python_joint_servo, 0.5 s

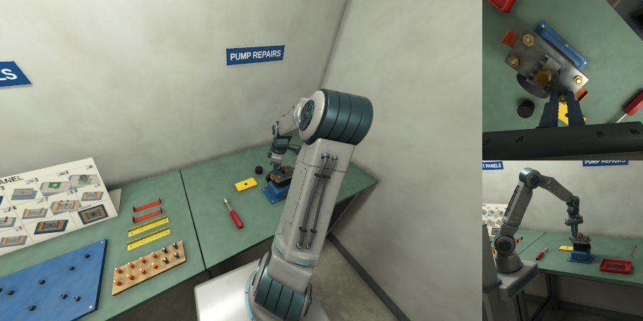R joints 47 25 23 107 -12 51 -69, 477 -233 174, 0 0 -100, -76 65 0, 12. Torso joints 557. Base. Head -20 41. Camera 3 121 727, 71 -26 -66, -35 -94 0
arm.servo_j([0.822, 0.430, 0.393, 1.859, -0.209, 0.895, -1.196])
arm.gripper.move(0.012)
torso.move(0.557)
base.move(0.000, 0.000, 0.000)
head.move(-0.354, 0.715)

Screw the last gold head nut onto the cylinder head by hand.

arm.servo_j([0.601, 0.408, 0.115, 1.857, -0.060, 0.883, -0.115])
arm.gripper.move(0.000)
